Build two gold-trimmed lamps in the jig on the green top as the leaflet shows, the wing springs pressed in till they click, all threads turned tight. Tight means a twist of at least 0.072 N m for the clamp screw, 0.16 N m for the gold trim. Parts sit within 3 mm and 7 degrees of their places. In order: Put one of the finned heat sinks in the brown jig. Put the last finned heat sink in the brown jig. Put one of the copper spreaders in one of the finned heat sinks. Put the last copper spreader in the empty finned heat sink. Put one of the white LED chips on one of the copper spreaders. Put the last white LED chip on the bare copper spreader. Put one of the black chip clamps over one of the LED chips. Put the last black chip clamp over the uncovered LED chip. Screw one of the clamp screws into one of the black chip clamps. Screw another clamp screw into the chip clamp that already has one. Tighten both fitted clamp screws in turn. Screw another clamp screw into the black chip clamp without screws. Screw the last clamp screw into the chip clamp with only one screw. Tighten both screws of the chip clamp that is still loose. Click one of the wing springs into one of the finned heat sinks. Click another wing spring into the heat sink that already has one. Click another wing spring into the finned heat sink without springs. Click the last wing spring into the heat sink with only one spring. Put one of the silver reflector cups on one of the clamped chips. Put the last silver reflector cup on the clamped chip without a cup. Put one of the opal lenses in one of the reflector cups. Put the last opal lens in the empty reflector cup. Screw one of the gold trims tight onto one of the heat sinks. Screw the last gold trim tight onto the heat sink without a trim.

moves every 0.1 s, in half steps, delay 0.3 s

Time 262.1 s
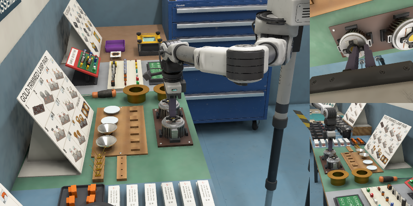C526 R511668571500600501472499596015e555592493

R500502500502386499500
R500502500500386500500e500498500
R498502501500384500500
R498502501500384500500
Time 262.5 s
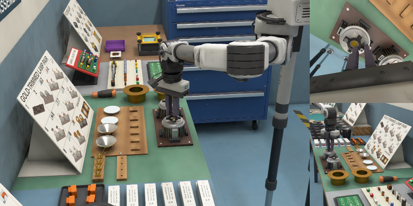C526 R511668571500600501406500533015e555589494

R500502500500386500500
R500502500500386500500
R500502500500384500500
R500502500500384500500
